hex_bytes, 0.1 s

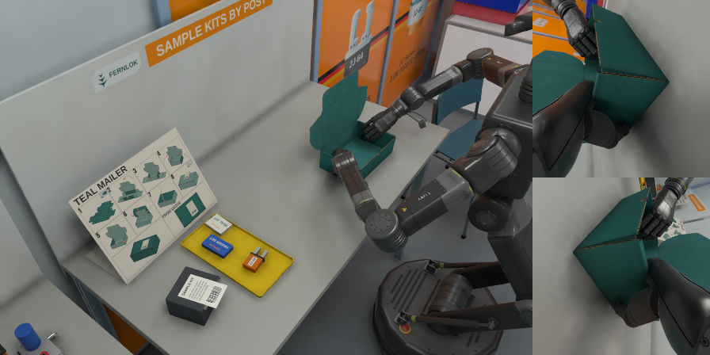R 394 1102 1474, -49 82 29, -61 -9 -78, 4, tips 12 37 122, 20 56 124, 4 57 123, -12 57 121, -27 59 109. L 235 1105 1284, -40 81 42, -63 9 -77, 3, tips 11 -36 123, 22 -53 123, 5 -55 124, -13 -56 122, -28 -57 109. Base. Camera 1125, -1 66 75, 100 2 0

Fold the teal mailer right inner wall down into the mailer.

7B18137AE800800800FFF7FE80B7F48008008007FD7EE7F78008008008008008007CD7E07B5800800800FFF7F28398397FF7EC8118008008008008008007FD7F18007FE801804
